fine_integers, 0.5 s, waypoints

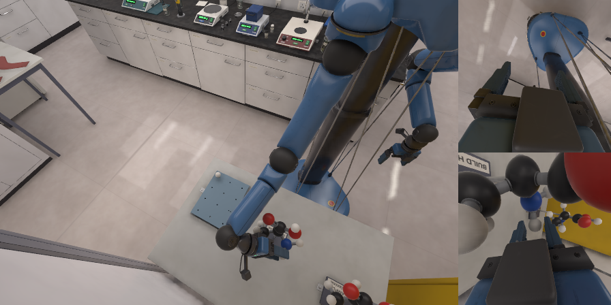R 573 -337 172, 7 82 -57, -9 58 81, 39. L 81 216 63, 0 0 -100, 0 -100 0, 94. Base. Camera 677 -455 1002, -52 -12 -84, -12 99 -6
57256,-33709,17211,-752,26992,14002,3939,8146,21556,6295,31407,33,37,9400,0,0,0

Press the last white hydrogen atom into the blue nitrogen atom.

57039,-41500,17443,-266,28780,10352,3939,8146,21544,6289,31404,34,45,9400,0,0,0
